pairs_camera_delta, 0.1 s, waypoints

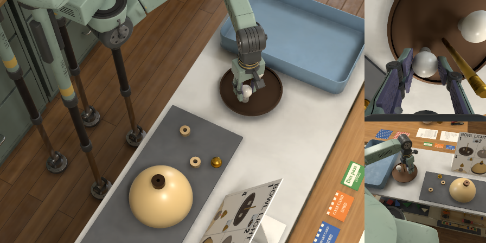R 196 -97 1867, 4 51 86, 92 -36 17, 38. Camera 2452, -4 -52 -86

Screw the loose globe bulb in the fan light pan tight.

position x=+0 y=+0 z=+0 rotation rx=+0.8 ry=+14.0 rz=+23.6 grip=-7
